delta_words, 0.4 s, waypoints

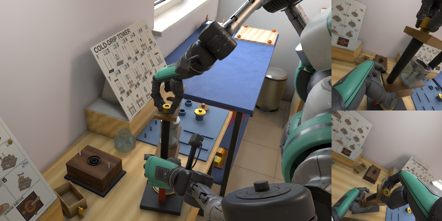R 21 408 633, 0 100 0, -82 0 57, 14, tips 16 32 124, 24 60 125, 5 62 125, -10 43 56, -22 41 51. L 19 583 631, 14 53 84, 99 0 -17, 35, tips 17 -11 125, 17 -77 125, 6 -45 62, -10 -43 56, -22 -42 51. Base. Camera 1565, 2 55 83, 100 -4 0

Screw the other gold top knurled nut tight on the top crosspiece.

R up 1 away 1 ccw 2 open 1t500499500i500501500m500501500r500500500l501499501 L away 1 tipaway 0 close 15t503467493i502533490m500500500r500501500l500500500 B500500500
